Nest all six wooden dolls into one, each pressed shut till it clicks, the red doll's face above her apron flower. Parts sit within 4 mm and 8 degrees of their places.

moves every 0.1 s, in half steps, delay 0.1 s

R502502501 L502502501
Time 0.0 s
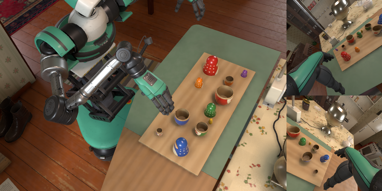C553 R499684384500600500582500442097t515488623i521606624m504606625r487607622l472604602e414685378 L537680501501600499419501558096t515512623i521394624m504394625r488393622l472396602e513679588

B500500496
B500500486
B500500473
B500501460
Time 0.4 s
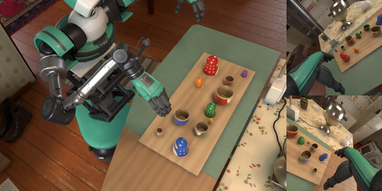C553 R495684382500600500580500440097t515488623i521606624m504606625r487607622l472604602e411685378 L537680497501600499420501560096t515512623i521394624m504394625r488393622l472396602e514679586

B500501449
R501500498 B500501439
B500501432
B500499426
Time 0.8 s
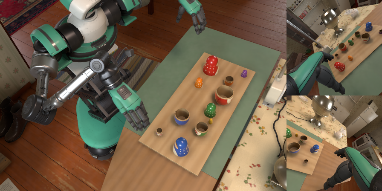C553 R475684370500600500570500428097t515488623i521606624m504606625r487607622l472604602e392685379 L535681477501600499431501572096t515512623i521394624m504394625r488393622l472396602e525679569

B500498424
B500498424
B500499428
B500500435
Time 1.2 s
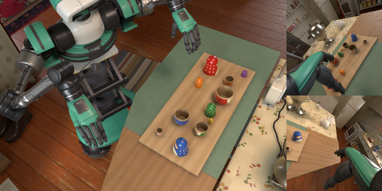C553 R443684358500600500552500414097t515488623i521606624m504606625r487607622l472604602e364685386 L525681450501600499449501586096t515512623i521394624m504394625r488393622l472396602e536679542

B500500444
B500499455
B500499468
L500500500 B500500482
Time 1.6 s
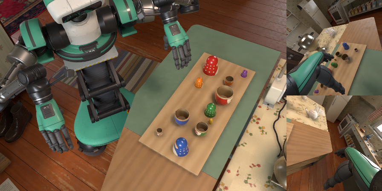C553 R420684355500600500538500408097t515488623i521606624m504606625r487607622l472604602e344685395 L515681433500600499462501593096t515512623i521394624m504394625r488393622l472396602e540679520

hold
hold
hold
hold
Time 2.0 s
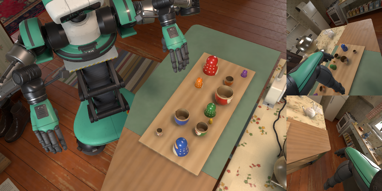C553 R417684355500600500536500407097t515488623i521606624m504606625r487607622l472604602e341685397 L514681431500600499464501593096t515512623i521394624m504394625r488393622l472396602e541679515

hold
hold
hold
hold
Li498500500m500512501r500507501l500501501
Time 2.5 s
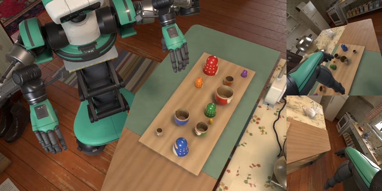C553 R417684354500600500536500407097t515488623i521606624m504606625r487607622l472604602e341685397 L513681431500600499464501593096t515512623i521394624m504394625r488393622l472396602e541679516

Li496500500m500543488r500533498l501518507
Li495500500m501559464r501562474l505549500
Lm502545454r502556453l507563474
Li498500500m502521465r500531450l505544454
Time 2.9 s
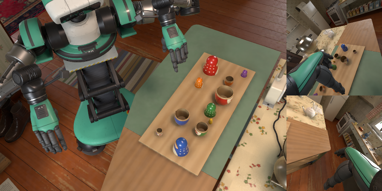C553 R417684354500600500536500407097t515488623i521606624m504606625r487607622l472604602e341685397 L513681431500600499464501593076t515512623i517395624m505446603r490443609l475431608e541679516

Ll501517459
Lm501502493r501501492l500500479
Lm500500495r501500498l501500496
L503498497t500495501i500505501r501500497l501500497
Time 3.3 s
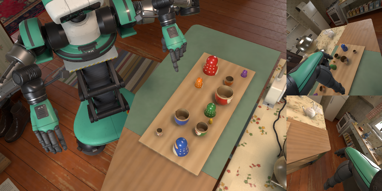C553 R417684354500600500536500407097t515488623i521606624m504606625r487607622l472604602e341685397 L513681431500600499464501593071t515512623i516395624m506457577r489460570l478461561e541679516

L508498493500498500500t500490501i500510501
L518504484500496500500t500488501i500511501
L532514474500492500500t500487500i500513500
L541526463500490500500t500487500i500513500
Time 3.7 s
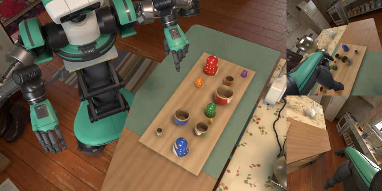C553 R417684354500600500536500407097t515488623i521606624m504606625r487607622l472604602e341685397 L516681428500600499462501593055t515501624i516406625m506456574r490460566l479461559e541680514

L551538455500488500500t500487500i500513500
L558548449500488500500t500486500i500513500
L563554445499486498500t500488500i500512500
L565558445498484499500t500490500i500512500
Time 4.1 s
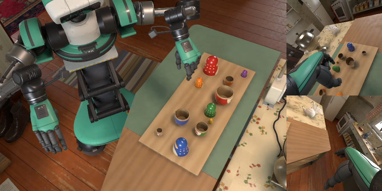C553 R417684354500600500536500407097t515488623i521606624m504606625r487607622l472604602e341685397 L528690418500600500454500589031t515485624i516422625m506456574r490460566l479461559e541683511

L563562445498484499500t500491500i500506500
L561564446498484499500t500493500i500504500
L559566447498484499500t500497500i499503500
L558570449500484500500t500501500i499500500
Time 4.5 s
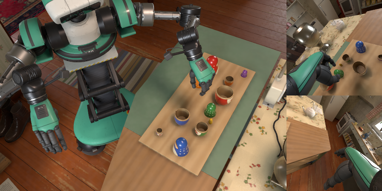C553 R417684354500600500536500407097t515488623i521606624m504606625r487607622l472604602e341685397 L541703406500600499444500583016t515475624i516431625m506456574r490460566l479461559e541688505

L555574452499484498500t501491498i501510498m500500499r500500499l500500499
L548574458498486499500t500499500i500501500m500500501r499500500l501500500
L538568468498488499500t500492498i501508498m500500499r500500499e495516483
L527558479498490499500t499503501i499497501m500500501r500500501l500500501
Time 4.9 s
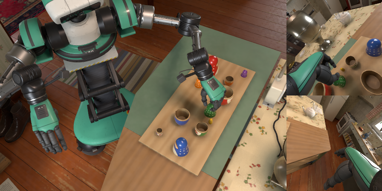C553 R417684354500600500536500407097t515488623i521606624m504606625r487607622l472604602e341685397 L552719396499600500436500577010t516471624i516436625m506457574r490460566l479461559e540694498

L517548487498492499500
L508538493499494498500
L503524497499496498500
L500516500500496500500r500500499
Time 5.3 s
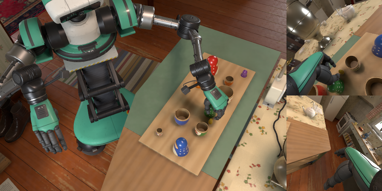C553 R417684354500600500536500407097t515488623i521606624m504606625r487607622l472604602e341685397 L555728394500600499432501573013t515473624i515434625m506457575r490460567l478461560e539696496

L500508500
L500504500
hold
hold
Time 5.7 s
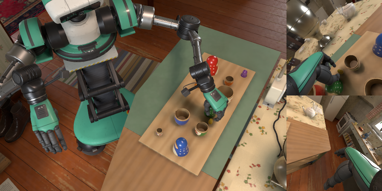C553 R417684354500600500536500407097t515488623i521606624m504606625r487607622l472604602e341685397 L555730394500600499431500572013t515473625i515434625m506457575r490460566l478461560e539697496

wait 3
L500498500
hold
hold
L500508500
L499518498
L500522500
L500520500t500496500i500503500
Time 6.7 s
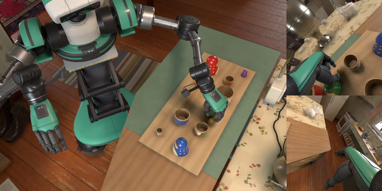C553 R417684354500600500536500407097t515488623i521606624m504606625r487607622l472604602e341685397 L555732393500600499431500572013t515473625i515434625m506457575r490460566l478461560e538698496

L500514500t500497499i500502499
L498508501t501493498i501507498m500500498r500500499l501500499
Lt500497500i500503500m500500499r500500501l501500500
Lt500498500i500502500r500499500
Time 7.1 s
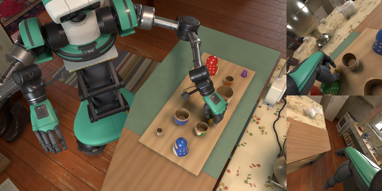C553 R417684354500600500536500407097t515488623i521606624m504606625r487607622l472604602e341685397 L555736393500600499431500572008t515470624i516437625m506457574r490460566l479461560e538699497

Lt500495499i500504499m500500498r500499498l500499498
Lt500499501i500502501m500500501r499500500l500499500
Lt500498501r500500501
Lt500501500i500499500
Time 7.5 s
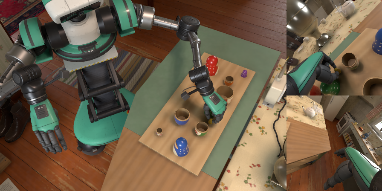C553 R417684354500600500536500407097t515488623i521606624m504606625r487607622l472604602e341685397 L555736393500600499431500572002t515466623i516440625m506457572r490459565l479460558e538699497

Lt500492498i501507498m500500499r500500499l500500499
Lt501487496i502512496m500500497r500500497l500500497
hold
Lm500500497r500500497l501500497
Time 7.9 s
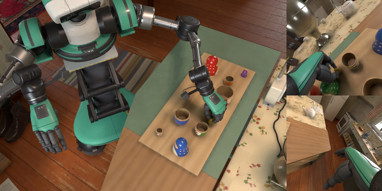C553 R417684354500600500536500407097t515488623i521606624m504606625r487607622l472604602e341685397 L555736393500600499431500572000t515464624i516441625m506457573r490460565l479460558e538699497

Lm500500497r500500497
Lm500500497l501499498
Lm500500497r500500497l500500498
hold
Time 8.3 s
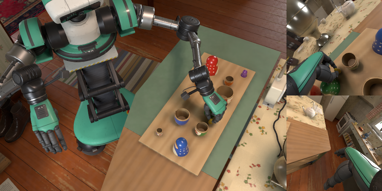C553 R417684354500600500536500407097t515488623i521606624m504606625r487607622l472604602e341685397 L555736393500600499431500572000t515464624i516441625m506456569r490460561l479460555e538699497

L500492500m500500497r500499497l500500498
L500480500
L500466500
L498452501m500500497r500499498l500499498
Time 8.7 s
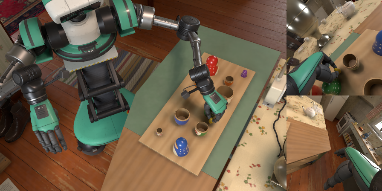C553 R417684354500600500536500407097t515488623i521606624m504606625r487607622l472604602e341685397 L555733393500600499431500572000t515464624i516441625m507456566r490459558l479460553e538698497

L485442498
L465438494
L442444488499500498500t502490497m500499499r499499499
L424454485e498492471
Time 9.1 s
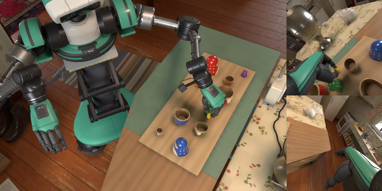C553 R417684354500600500536500407097t515488623i521606624m504606625r487607622l472604602e341685397 L550721393500600499431501572000t515464624i516441625m507456563r490458556l478459551e538696494

L411470483499500498500
L405480483
L402490481
L402498481499502498500
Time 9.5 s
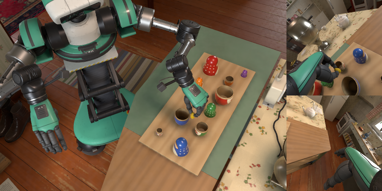C553 R417684354500600500536500407097t515488623i521606624m504606625r487607622l472604602e341685397 L531715389501600498431502572001t515464624i516441625m507455563r490458556l478459551e537696487

L405508483
L405514483
L413520482498500501500e476512455
L425526487e479510465
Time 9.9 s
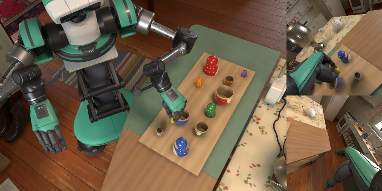C553 R417684354500600500536500407097t515488623i521606624m504606625r487607622l472604602e341685397 L511717385502600497432503573001t515464624i516441625m507455563r490458556l478459551e532699476

L445528491
L463528495500500500500
L478526496
L489522499
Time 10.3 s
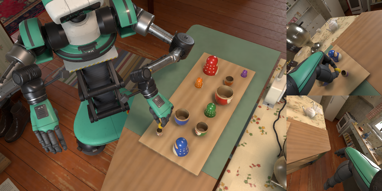C553 R417684354500600500536500407097t515488623i521606624m504606625r487607622l472604602e341685397 L500723383502600497431504572001t515464624i516441625m507455563r490458556l478459551e529702471

L496514499
L498506501
L500502500
hold
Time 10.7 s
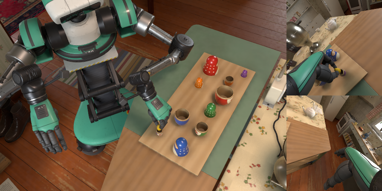C553 R417684354500600500536500407097t515488623i521606624m504606625r487607622l472604602e341685397 L499726383502600497431504573001t515464624i516441625m507455563r490458556l478459551e528703470

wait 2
L500506500502500499500
L502514499504500501500
L502522499505500503500
L502526501
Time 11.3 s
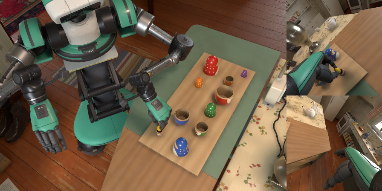C553 R417684354500600500536500407097t515488623i521606624m504606625r487607622l472604602e341685397 L500728383502600498431503573001t515464624i516441625m507455563r490458556l478459551e528704470

L501524502
L500518500
L498510501
L498506501
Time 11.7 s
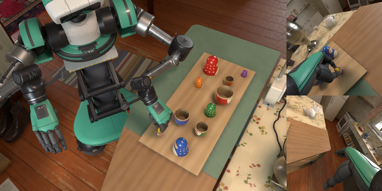C553 R417684354500600500536500407097t515488623i521606624m504606625r487607622l472604602e341685397 L500733383501600500431501573001t515464624i516441625m507455563r490458556l478459551e527706471

hold
hold
hold
Lt501491498i501509498r500499500l500499500
Lt500503502i500495502m499503511
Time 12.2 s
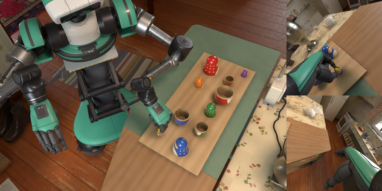C553 R417684354500600500536500407097t515488623i521606624m504606625r487607622l472604602e341685397 L500733383501600500431501573001t515464624i516441625m507455563r490458556l478459551e527706471

Lt500521503i500476503m498494540r500501502l500500501
Lt498538501i506459500m497462559r500501503
Lt500539499i507463498m498439549r500502505l501503505
Lt500528497i506477496m501445523r500501504l501502504
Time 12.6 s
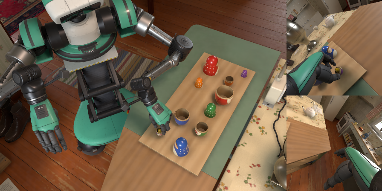C553 R417684354500600500536500407097t515488623i521606624m504606625r487607622l472604602e341685397 L500733383501600500431501573031t515482627i517419629m505451602r490458558l478458552e527706471

Lt501516496i504490497r500503504
Lm502488500r500502504l500500502
Lm501495500
Lt500500501i500499500m501500500r500499503l501500504
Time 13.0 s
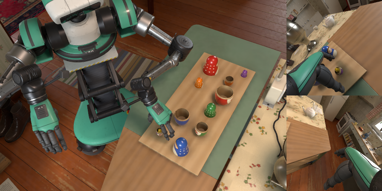C553 R417684354500600500536500407097t515488623i521606624m504606625r487607622l472604602e341685397 L500733383501600500431501573096t515510623i523398625m506396625r490461563l478460556e527706471

L502492501t500489502i500504500m500508500
L505480503t500483502i500510500m500511500
L514468511t500488501i500511500m500511500
L527460521t500493500i500510500m500511500
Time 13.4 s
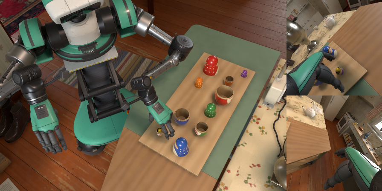C553 R417684354500600500536500407097t515488623i521606624m504606625r487607622l472604602e341685397 L500732383501600500431501573087t515504624i524403626m506401626r490460566l479461560e528705471

L546458534501500502500i500511500m500512500
L562462546t500498498i500511500m500512500e534472557
L575468555t500493500i500510500m500512500e537470574
L582472559t500489500i500511500m500512500e536470585
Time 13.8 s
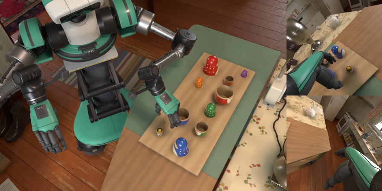C553 R417684354500600500536500407097t515488623i521606624m504606625r487607622l472604602e341685397 L509724390501600500431501573065t515496625i524417626m506415626r490460566l479460560e533701479

L586478562t500489500i500505500m500505500
L586482564t500491500i500506500m500506500
L589484565i500502500m500501500
L589488565t500498499i500505499m500505499r500500499l500500499
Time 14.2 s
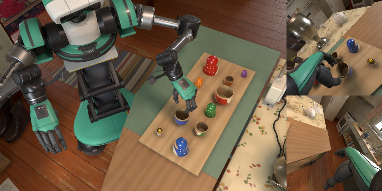C553 R417684354500600500536500407097t515488623i521606624m504606625r487607622l472604602e341685397 L527719403501600500431501573044t515484625i524426626m506425626r490460566l479460560e539695498

L589490565498500501500t500498500i500502500m500502500r500499500l500501500
L589492565m500501500r500499500
L589494565t500494500i500502500m500502500r500500499l500500499
L588496563t500497500i500499500m500500499r500501500l500499500
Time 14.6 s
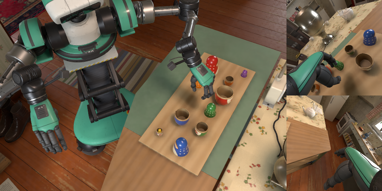C553 R417684354500600500536500407097t515488623i521606624m504606625r487607622l472604602e341685397 L546717417501600499432501573037t515481625i524429626m506429625r490459566l479461560e540684519

L589498565501500502500t500497500i500499500m500499500l501500500
L589500565m500499500r500500501l500500501
L589502565e478464544
L589506565e480476537
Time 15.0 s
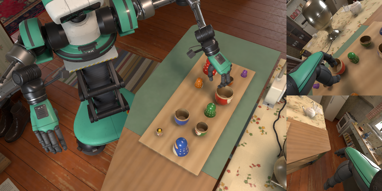C553 R417684354500600500536500407097t515488623i521606624m504606625r487607622l472604602e341685397 L565716430500600499432500573034t515477625i524429626m506429625r490460566l479461559e536672533

L589508565
L587512566
L586516564
L586518564
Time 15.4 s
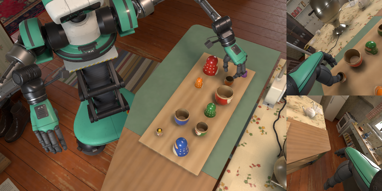C553 R417684354500600500536500407097t515488623i521606624m504606625r487607622l472604602e341685397 L584718444500600499432500573033t515477625i524429626m506429625r490460566l478461560e532668539

L577524556
L566526547498500501500
L548528536
L533530526
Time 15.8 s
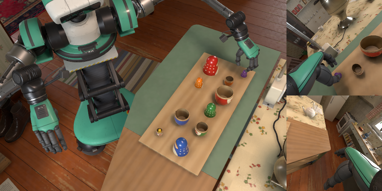C553 R417684354500600500536500407097t515488623i521606624m504606625r487607622l472604602e341685397 L601723456499600499432500573033t515477625i524429626m506429625r490460566l478461560e532669539

L519526515
L509520508
L503514503
L501508502
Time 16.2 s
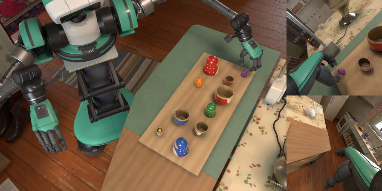C553 R417684354500600500536500407097t515488623i521606624m504606625r487607622l472604602e341685397 L606729459499600498432501573033t515477625i524429626m506429625r490460566l478461560e533670539

L500504500
hold
hold
L498500501
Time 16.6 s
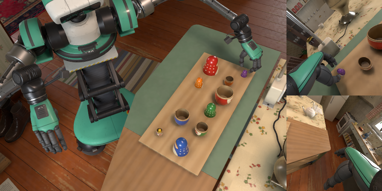C553 R417684354500600500536500407097t515488623i521606624m504606625r487607622l472604602e341685397 L606730460499600498432501573033t515477625i524429626m506429625r490460566l478461560e533670538

L499506498
L499516498
L499524498
L500528500
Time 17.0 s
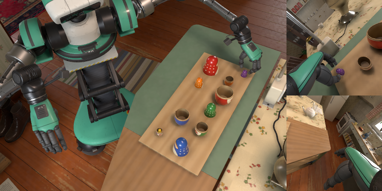C553 R417684354500600500536500407097t515488623i521606624m504606625r487607622l472604602e341685397 L606732459499600498432501573033t515477625i524429626m506429625r490460566l478461560e533670538

L500524500
L500516500t500496500i500503500m500502500
L500510500t500495500i500506500m500505500
hold
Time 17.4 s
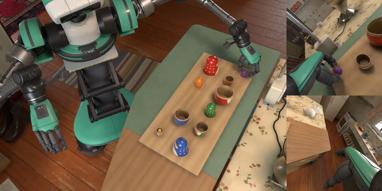C553 R417684354500600500536500407097t515488623i521606624m504606625r487607622l472604602e341685397 L606737459499600498432501573030t515475625i524430626m506430625r490460566l478461560e533671537

Lt500497499i500502500m500501500
L501500502t500491498i500504499m500503499r500500498l501500498
Lt499495500i500506500m500505500r500500499l501500500
Li500505500m500504500r500500501
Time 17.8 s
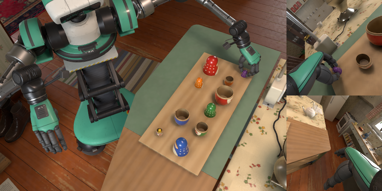C553 R417684354500600500536500407097t515488623i521606624m504606625r487607622l472604602e341685397 L606738459499600498432501573019t516469624i524436625m506434625r490460565l479461559e534671537

Lt500504501i500499500m500504501r500500501l500500501
Lm500505500
Lt500499500i500501500m500500499
Lt501490498i499506499m500502498r500500499l500500499
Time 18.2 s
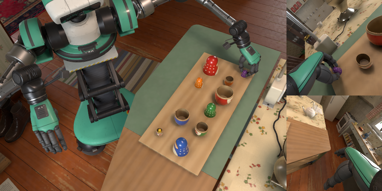C553 R417684354500600500536500407097t515488623i521606624m504606625r487607622l472604602e341685397 L606738459499600498432501573019t515471625i524436625m506439626r490460566l479461560e534671537

Lt501485496i499508498m500503498r500500497l501500497
Lt501490497m500504499
Lt501489497i499506498m500505498r500500497
Lt501488497i499507498m500506498r500500497l501500497
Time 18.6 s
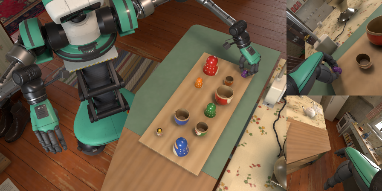C553 R417684354500600500536500407097t515488623i521606624m504606625r487607622l472604602e341685397 L606738459499600498432501573014t515467624i524438625m506438625r490460564l479461557e534671537

Lt501487496i499508498m499507497
Lt501486496r500500497
L500496500r500500497l500500498
L498486501t502485495m500507497l500500498
